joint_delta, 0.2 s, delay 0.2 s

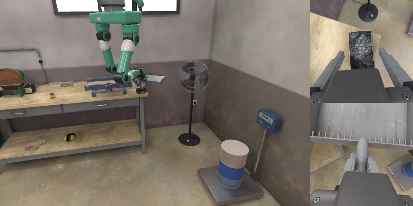R joints -23 -40 137 1 -51 -2, 222 -100 1125, 66 30 -69, 42 -91 0, 22. L joints 8 2 78 9 -50 -17, 392 223 969, 51 -5 -86, -10 -99 0, 80. Torso joints 555. Base. Camera -868 -1396 1682, 62 67 -41, 73 -68 -1

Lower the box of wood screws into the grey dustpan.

R501497499501509499479 L491569335508593491500
